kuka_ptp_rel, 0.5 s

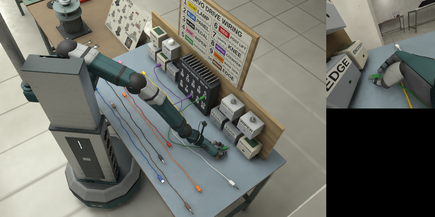R joints 107 96 45 -23 73, -130 -771 816, 37 -76 -53, -91 -40 -8, 10, tips 15 29 124, 15 65 125, 6 42 71. Torso joints 766. Base. Camera -888 -523 2158, 59 6 -80, 10 -100 0

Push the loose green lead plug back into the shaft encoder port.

PTP_REL {A1 -0.11, A2 0.96, A3 -1.52, A4 0.58, A5 0.06}
GRIP(10.6)
SET_middle({middle_x 0.0, middle_y 2.0, middle_z 2.6})
